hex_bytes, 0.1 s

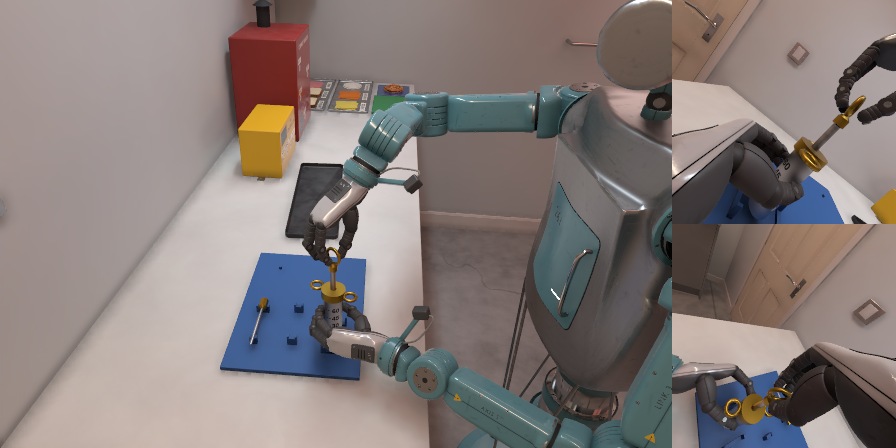R 2 511 688, 0 100 -2, -87 0 -49, 15, tips 14 32 124, 21 60 125, 4 62 125. L 2 635 680, -32 12 94, 95 0 33, 29, tips 14 -23 125, 21 -67 125, 5 -67 125. Base. Camera 728, 1 54 84, 100 -1 0

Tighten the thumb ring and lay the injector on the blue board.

79D7C07767D780584491E7FF7BA8008008488018008478008278017FC800800800D92800800800800800800800800800800800800
